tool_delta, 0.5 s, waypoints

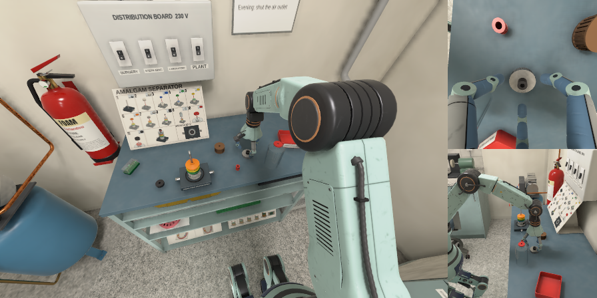R 120 525 511, -1 100 0, -15 0 99, 69, tips 0 -43 146, 37 21 147, -37 21 147. Base. Head -11 46. Camera 573, 0 72 70, 100 0 0

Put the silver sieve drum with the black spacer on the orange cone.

R500501529500500500501t500500500i500500500m500500500 B500500500 E499500
